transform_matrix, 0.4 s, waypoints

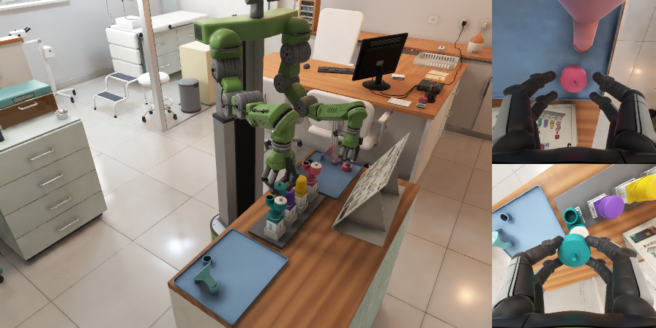R 642 -360 245, 0 0 -100, 10 100 0, 30, tips 19 -22 145, 18 24 146, -18 23 145, -18 -23 145. L 481 206 53, 0 0 -100, -32 95 0, 55, tips 18 35 147, 18 -35 147, -18 -35 147, -18 35 147. Base. Camera 1348 -993 952, -68 48 -55, 58 81 -1
right matrix: -0.995 0.095 0.000 0.642 0.095 0.995 -0.001 -0.360 0.000 -0.001 -1.000 0.245; gripper: 0.030; thumb: 0.019 -0.022 0.145; index: 0.018 0.024 0.146; middle: -0.018 0.023 0.145; ring: -0.018 -0.023 0.145
left matrix: -0.949 -0.315 0.002 0.481 -0.315 0.949 0.000 0.206 -0.001 0.000 -1.000 0.053; gripper: 0.055; thumb: 0.018 0.035 0.147; index: 0.018 -0.035 0.147; middle: -0.018 -0.035 0.147; ring: -0.018 0.035 0.147
base: 0.000 0.000 0.000

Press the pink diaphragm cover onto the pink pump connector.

right matrix: -0.995 0.095 0.000 0.641 0.095 0.995 -0.002 -0.359 -0.001 -0.002 -1.000 0.245; gripper: 0.015; thumb: 0.017 0.008 0.131; index: 0.025 -0.021 0.119; middle: -0.011 -0.021 0.118; ring: -0.010 0.021 0.119
left matrix: -0.949 -0.315 0.007 0.482 -0.315 0.949 0.002 0.205 -0.008 0.000 -1.000 0.023; thumb: 0.018 0.036 0.147
